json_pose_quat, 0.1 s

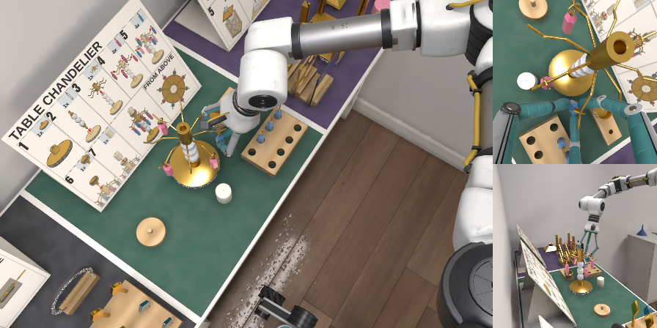R 493 -351 153, 29 10 -95, 54 -84 8, 14, tips 0 -14 199, 12 7 199, -12 7 199. Base. Camera 227 -51 1078, 19 -28 -94, -84 -54 -1
{"arm": {"position": [0.493, -0.351, 0.153], "rotation": [0.007, -0.945, -0.285, -0.157], "gripper": 0.014, "thumb": [0.000, -0.014, 0.199], "index": [0.012, 0.007, 0.199], "middle": [-0.012, 0.007, 0.199]}, "base": [0.000, 0.000, 0.000]}

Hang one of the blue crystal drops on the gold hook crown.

{"arm": {"gripper": 0.016}}
